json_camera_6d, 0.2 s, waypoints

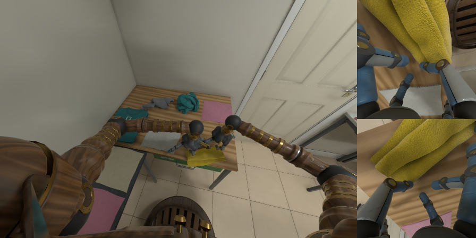R 272 171 872, -7 54 84, -27 -82 51, 30, tips 0 -25 179, 143 1 159, 0 25 179, -146 0 157. L 78 202 853, -5 56 83, 27 81 -53, 30, tips 0 24 179, 146 0 158, 0 -25 179, -146 0 158. Base. Head 11 49. Camera 1593, 0 -65 -76
{"right": {"position": [0.272, 0.171, 0.872], "rotation": [-0.961, 0.188, -0.203, -0.267, -0.821, 0.505], "gripper": 0.030, "thumb": [0.000, -0.025, 0.179], "index": [0.143, 0.001, 0.159], "middle": [0.000, 0.025, 0.179], "ring": [-0.146, 0.000, 0.157]}, "left": {"position": [0.078, 0.202, 0.853], "rotation": [0.963, -0.198, 0.185, 0.267, 0.807, -0.527], "gripper": 0.030, "thumb": [0.000, 0.024, 0.179], "index": [0.146, 0.000, 0.158], "middle": [0.000, -0.025, 0.179], "ring": [-0.146, 0.000, 0.158]}, "base": [0.000, 0.000, 0.000], "head": [0.184, 0.855]}

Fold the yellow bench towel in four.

{"right": {"position": [0.269, 0.173, 0.874], "rotation": [-0.928, 0.284, -0.242, -0.370, -0.786, 0.495], "gripper": 0.030, "thumb": [0.000, -0.024, 0.179], "index": [0.142, 0.003, 0.160], "middle": [0.000, 0.025, 0.179], "ring": [-0.146, 0.000, 0.157]}, "left": {"position": [0.078, 0.203, 0.850], "rotation": [0.927, -0.283, 0.247, 0.372, 0.784, -0.497], "gripper": 0.029, "thumb": [0.000, 0.024, 0.179], "index": [0.160, 0.002, 0.140], "middle": [0.000, -0.025, 0.179], "ring": [-0.146, 0.000, 0.157]}, "base": [0.001, 0.000, 0.000], "head": [0.184, 0.855]}
